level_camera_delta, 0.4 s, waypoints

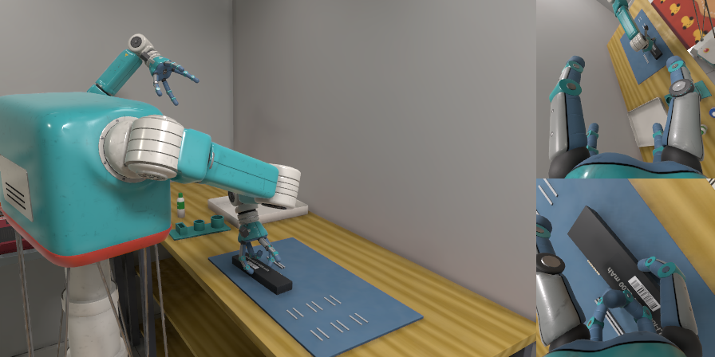R -15 583 1151, 25 91 -34, -54 42 73, 67, tips 0 -98 106, 31 0 124, 0 -17 79, -31 0 125. L -292 112 1490, 66 57 -48, -70 25 -67, 126, tips 0 73 123, 73 0 123, 0 -73 123, -73 0 123. Camera 619, 0 27 96, 100 -1 0

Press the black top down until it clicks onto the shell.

R500496500500500500499t500500499i486500496m500500500r514500496 L500500500
